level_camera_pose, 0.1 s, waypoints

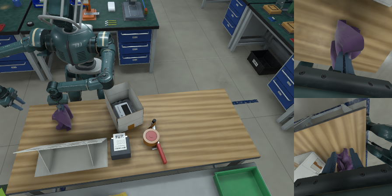R -742 996 682, 33 94 5, -9 -2 100, 37. L -507 1036 696, -7 100 -1, -98 -7 -19, 3. Base. Camera 1167, 4 79 61, 100 -5 0
R314749421533594505491498600037 L373759424493600499402493481003 B500500500

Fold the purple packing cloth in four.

R314749421532594505491498600037 L376760423500600500402500481000
